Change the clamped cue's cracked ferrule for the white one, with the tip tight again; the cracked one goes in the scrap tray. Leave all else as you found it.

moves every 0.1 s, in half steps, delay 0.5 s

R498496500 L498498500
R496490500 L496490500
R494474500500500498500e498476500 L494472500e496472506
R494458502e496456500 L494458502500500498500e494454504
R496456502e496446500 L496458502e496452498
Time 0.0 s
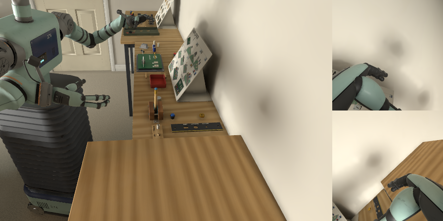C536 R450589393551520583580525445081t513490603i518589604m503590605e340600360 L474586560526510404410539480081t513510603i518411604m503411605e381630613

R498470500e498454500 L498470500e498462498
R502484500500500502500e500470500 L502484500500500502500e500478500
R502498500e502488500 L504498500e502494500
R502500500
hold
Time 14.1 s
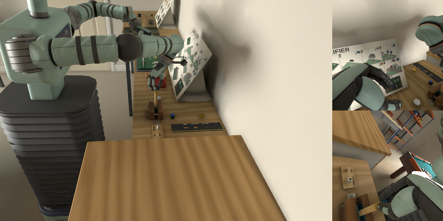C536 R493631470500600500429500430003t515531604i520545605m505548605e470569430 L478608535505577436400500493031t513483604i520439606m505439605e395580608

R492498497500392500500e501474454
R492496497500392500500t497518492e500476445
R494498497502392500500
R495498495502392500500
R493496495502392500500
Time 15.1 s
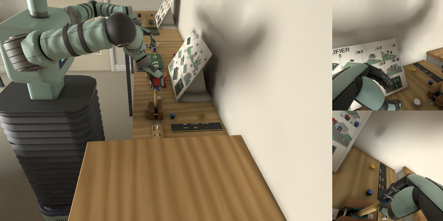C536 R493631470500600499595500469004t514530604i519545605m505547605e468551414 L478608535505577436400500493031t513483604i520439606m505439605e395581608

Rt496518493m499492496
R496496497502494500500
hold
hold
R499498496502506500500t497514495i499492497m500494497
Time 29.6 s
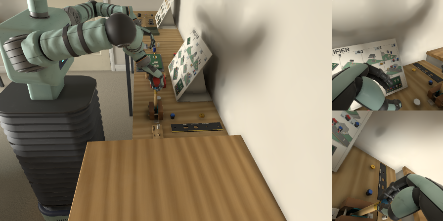C536 R493631470500600499595500470004t514530604i520546605m505548605e468551414 L478608535505577436400500493031t513483604i520439606m505439605e395581608

R498496498502480500500t497512496
R498496498502496500500
hold
Rt498509497i499495498m500495498
R498496498500506500500t500503499i500499500m500498500
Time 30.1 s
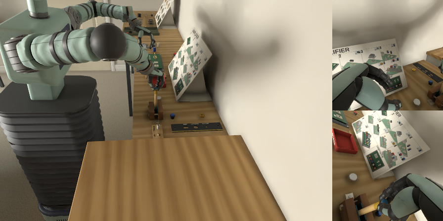C536 R493631470500600499580500560004t514531603i521546605m505548605e464552391 L478608535505577436400500493031t513483604i520439606m505439605e395581608

R498496498500514500500t501500500i500501500m500501500
R498498498500524500500t500499500i500502500
R498498498500538500500t500498499i500502499m500502499
R498498498500568500500t500498500i500502500m500502500
R498498500500594500500t500498500i500502500m500502500
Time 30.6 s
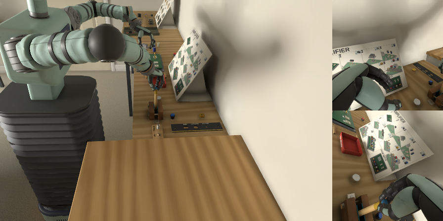C536 R493631470500600500578500563004t513530604i521546605m505548605e463552390 L478608535505577436400500493031t513483604i520439606m505439605e395581608

R498496500500604500500t500499500i499502500
R498496500500606500500m500501500
R498498500498608500500i499503500m500501500
R496498499498608500500t499499500m500501500
R496496499498608498500t499499501
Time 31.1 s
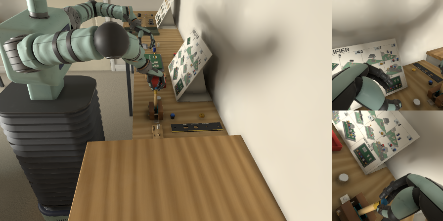C536 R493631470500600500597500524010t514527604i521550605m505551605e465552396 L478608535505577436400500493031t513483604i520439606m505439605e395581608

R498496498500606498500m500501500
R498498498500606500500e501536545
R498498498500606500500
R498498498500604500500
R498498498500604500500
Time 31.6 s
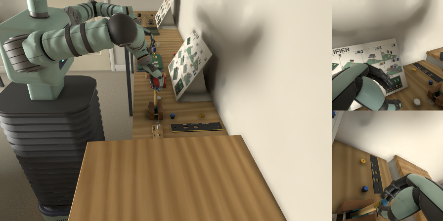C536 R493631470500600500570500429014t513526604i520553605m505553605e468552419 L478608535505577436400500493031t513483604i520439606m505439605e395581608

R498498498500606500500
R498498498500604500500t500499500e505550491
R498498498500604500500
R499498496500604500500
R499498494500606500500
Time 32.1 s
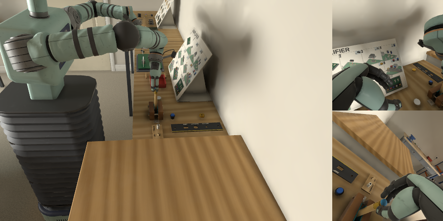C536 R493630470500600500475500403015t513526605i520553605m505554605e468561431 L478608535505577436400500493031t513483604i520439606m505439605e395581608

R497498495500606498500
R497498495500606498500e492582420
R497498495500606500500
R499498496500606500500
R498498498500606500500
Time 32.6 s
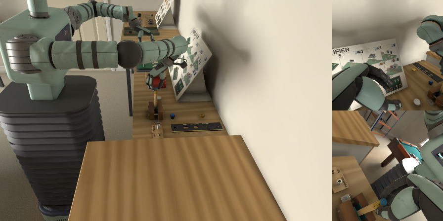C536 R493630470500600500404500471016t513525605i520553605m505554605e470574426 L478608535505577436400500493031t513483604i520439606m505439605e395580608

R496496497502608500500e456592447
R496496499502608500500
R496498499500606500500
R496496497500598500500e456560483
R498496498502562500500
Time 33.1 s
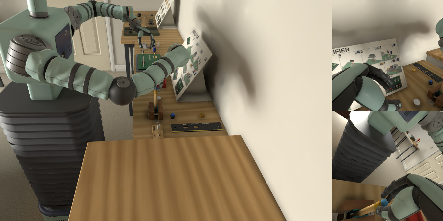C536 R493631470500600499425501566016t513525605i520553605m505554605e467595405 L478608535505577436400500493031t513483604i520439606m505439605e395580608

hold
hold
hold
R496498499500500500500
Rt500503500i500498500m500497500
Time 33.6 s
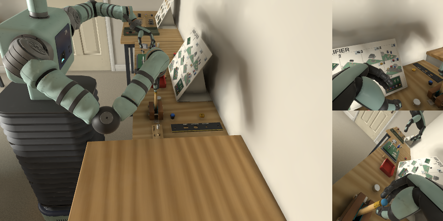C536 R493630469500600500511500599016t513525605i520553605m505554605e454617394 L478608535505577436400500493031t513483604i520439606m505439605e395580608

R496496497500496500500t500506500i500496500m500495500
R498498498500494500500i500496500m500495500
R498498498500494500500t500505500i500496500m500495500
R498498498500490500500t500500499i500496500m500500499
R498498498500480500500t500500499i500495500m500500499
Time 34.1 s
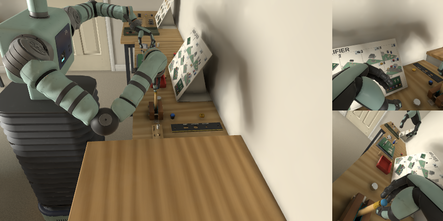C536 R493631470500600500515500599016t513525605i520553605m505554605e453618394 L478608535505577436400500493031t513483604i520439606m505439605e395581608

R498498498500464500500t500506499i500499500m500497499
R498498498500434500500t501511497i499498498m500494498
R498498498500406500500t501514496i499497498m500493498
R500496500500394500500t501514495i499495498
R500496500500394500500t500515495i499495498m499493497e548416556
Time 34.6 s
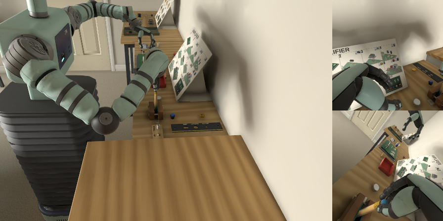C536 R493631470500600500507500600008t513528605i520548606m505550605e454617394 L478608535505577436400500493031t513483604i520439606m505439605e395581608

R498496500500394500500t499515494m499492497
R496496501500392500500i498494498
R496496501500394498500m500493497
R496496501500394498500
R496496501500392500500
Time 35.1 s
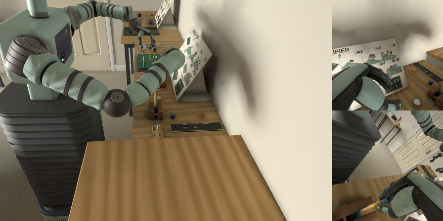C536 R493631469500600500435500576005t515531604i520547605m506549605e463603399 L478608535505577436400500493031t513483604i520439606m505439605e395581608

R496496501498392498500
R496496501498392498500t497515495
R494496499500392500500e492456541
R494496497500392500500
R496498497498390498500t496515494i499493497
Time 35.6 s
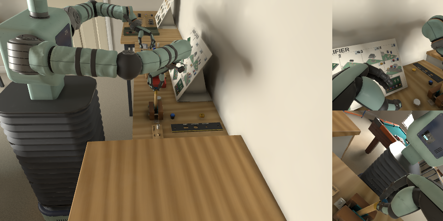C536 R493631470500600501401500485004t515531604i520547605m505548605e471579419 L478608535505577436400500493031t513483604i520439606m505439605e395580608

R494498499498390498500
R494496497500392500500e499468480
R496496497500394500500
R496496497502394500500
R496496497502392500500
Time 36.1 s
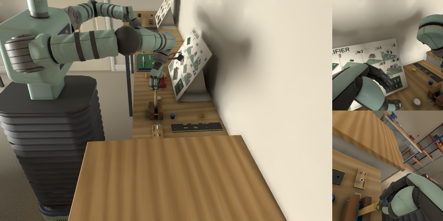C536 R493630470500600500462500408004t515531605i520548605m505548605e469564431 L478608535505577436400500493031t513483604i520439606m505439605e395580608

R496498497500392500500e500482435
R497496495500394500500
R497496495502394500500
R497498495502392500500
R497498495502392500500
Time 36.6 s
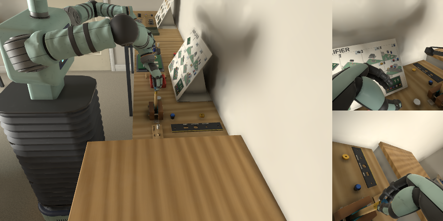C536 R493630470500600500560500420004t513531605i520547605m505548605e468554425 L478608535505577436400500493031t513483604i520439606m505439605e395581608

R499496496502394500500
R498496498504402501500
R498496498504438501500
hold
hold
